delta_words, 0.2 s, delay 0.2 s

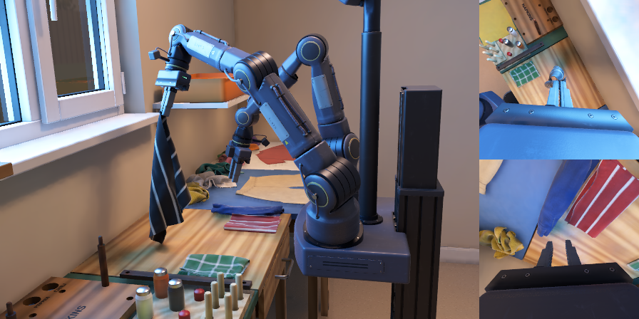R -38 441 1614, -25 97 6, 33 15 -93, 25. L -226 172 1383, -29 93 -24, -66 -1 75, 2. Base. Camera 1353, -1 23 97, 100 4 0

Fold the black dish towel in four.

R right 0 L right 0 open 3 B500500500
